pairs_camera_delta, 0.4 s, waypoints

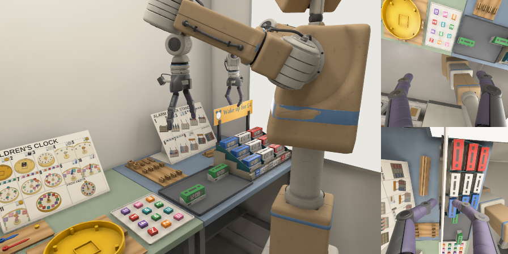R 242 -126 1529, 8 97 25, 69 13 -71, 30, tips 0 -24 146, 0 23 147. L -26 -23 904, 4 96 28, 50 -26 83, 126, tips 0 75 146, 0 -74 147. Base. Camera 636, -3 -96 -29

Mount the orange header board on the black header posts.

R: position x=+35 y=-44 z=-28 rotation rx=+0.0 ry=+0.0 rz=-0.2 grip=-1 thumb thumb_x=+0 thumb_y=-1 thumb_z=+0 index index_x=+0 index_y=+0 index_z=+0 | L: position x=+0 y=+0 z=+0 rotation rx=+0.1 ry=+0.0 rz=+0.0 | base forward=+0 left=+0 turn_left=+0.0
